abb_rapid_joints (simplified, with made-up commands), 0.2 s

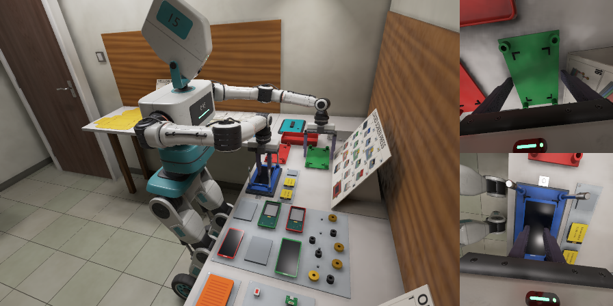R joints 95 8 -104 96 -86 77 -3, 394 28 849, 0 0 -100, 100 -1 0, 34. L joints 78 33 -81 46 96 -81 -78, 613 276 819, 1 -26 -97, 100 2 1, 118. Torso joints 326. Base. Camera 632 -896 1516, -34 80 -50, 93 35 -9
T_ROB_R: MoveAbsJ [95.4,7.6,-103.6,95.5,-85.9,76.7,-2.6], v10, fine, tool0;
T_ROB_R: g_MoveTo 33.5;
T_ROB_L: MoveAbsJ [78.1,32.6,-81.3,46.0,95.9,-81.0,-77.8], v10, fine, tool0;
T_ROB_L: g_MoveTo 117.6;
Set_torso [326.4];
Set_base [0.0,0.0,0.0];

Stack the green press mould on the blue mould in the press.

T_ROB_R: MoveAbsJ [94.2,7.3,-104.6,94.9,-86.7,75.8,-2.9], v30, fine, tool0;
T_ROB_L: MoveAbsJ [78.2,32.1,-81.2,45.0,95.9,-81.2,-78.3], v20, fine, tool0;
T_ROB_L: g_MoveTo 94.6;
Set_torso [325.5];
Set_base [0.1,0.1,0.0];
